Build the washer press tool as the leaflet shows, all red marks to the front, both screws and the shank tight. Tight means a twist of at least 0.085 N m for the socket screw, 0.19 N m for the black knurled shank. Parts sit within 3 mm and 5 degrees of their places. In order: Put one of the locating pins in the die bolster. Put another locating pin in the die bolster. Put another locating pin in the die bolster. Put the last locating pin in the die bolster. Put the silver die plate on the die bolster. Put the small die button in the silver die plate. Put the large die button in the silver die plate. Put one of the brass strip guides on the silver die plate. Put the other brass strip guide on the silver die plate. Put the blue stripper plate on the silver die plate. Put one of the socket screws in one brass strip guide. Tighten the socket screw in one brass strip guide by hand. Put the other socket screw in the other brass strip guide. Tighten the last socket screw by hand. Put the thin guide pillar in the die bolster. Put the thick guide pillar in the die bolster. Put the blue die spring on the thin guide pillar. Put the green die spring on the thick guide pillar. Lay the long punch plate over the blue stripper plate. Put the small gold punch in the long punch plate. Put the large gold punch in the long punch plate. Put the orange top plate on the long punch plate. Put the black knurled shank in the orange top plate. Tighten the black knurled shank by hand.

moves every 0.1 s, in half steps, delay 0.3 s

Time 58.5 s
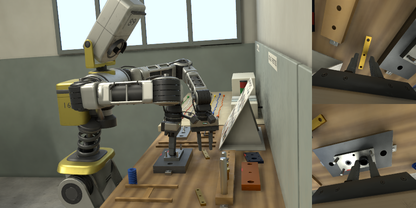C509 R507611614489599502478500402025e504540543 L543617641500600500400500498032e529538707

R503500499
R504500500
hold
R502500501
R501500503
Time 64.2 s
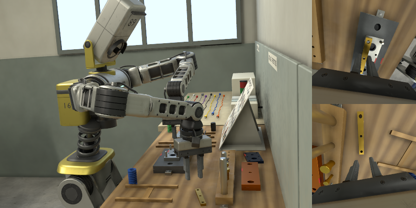C509 R522613546499600502402500479031e465540505 L514604619500600500402500522015e532529686

hold
R500498500
hold
hold
hold
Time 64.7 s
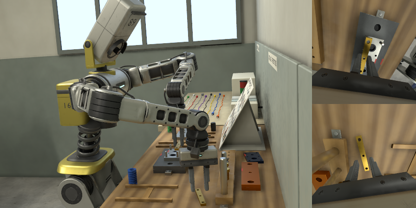C509 R524617535500600500400500496031e463542503 L514605619500600500402500521015e533530686

L500502500
L501506498
L501510498
L500510500
L500506500
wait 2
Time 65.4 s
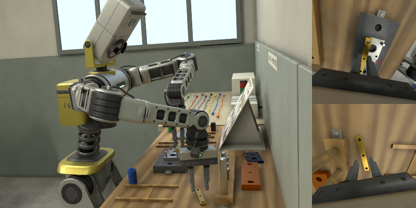C509 R524617535500600500400500496031e463542503 L515606619500600500402500521015e533530685

hold
L499514502
L499524502
L497522501
L500512500
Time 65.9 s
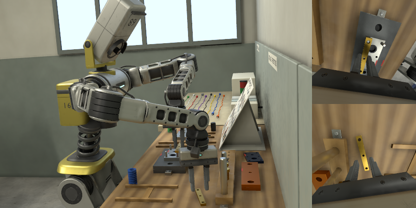C509 R524617535500600500400500496031e463542503 L515607619500600500402500521015e533531685

L500508500
L500506500
hold
hold
L500502500500502500510
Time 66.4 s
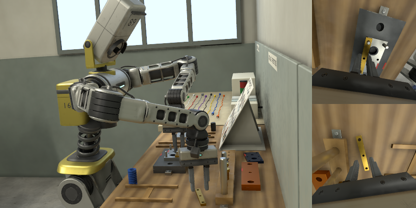C509 R524617535500600500400500496031e463542503 L515612619500600500402500521016e533533685

L500502500500502500507
hold
hold
R500506500500502500500 L500496500
R498516499 L500488500
R498522499500502500500 L500478500
